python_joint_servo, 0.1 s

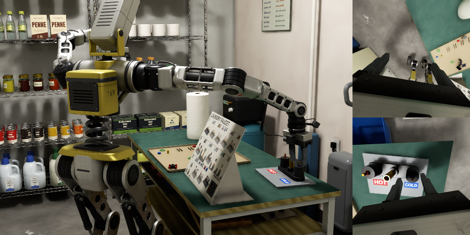R joints 92 88 -128 51 -65 57 -8, 276 -723 90, 9 -6 -99, -58 -82 0, 48. L joints 126 37 -114 71 -63 98 -149, 511 264 410, 0 0 -100, 2 -100 0, 110. Torso joints 390. Base. Camera -1357 -988 581, 88 43 -19, 44 -90 -2
right.servo_j([1.614, 1.532, -2.226, 0.886, -1.134, 1.002, -0.142])
right.gripper.move(0.048)
left.servo_j([2.197, 0.651, -1.994, 1.239, -1.106, 1.715, -2.602])
left.gripper.move(0.110)
torso.move(0.390)
base.move(0.000, 0.000, 0.000)

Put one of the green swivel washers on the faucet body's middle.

right.servo_j([1.719, 1.626, -2.116, 1.080, -1.382, 1.117, 0.035])
right.gripper.move(0.041)
left.servo_j([2.197, 0.651, -1.994, 1.238, -1.106, 1.715, -2.602])
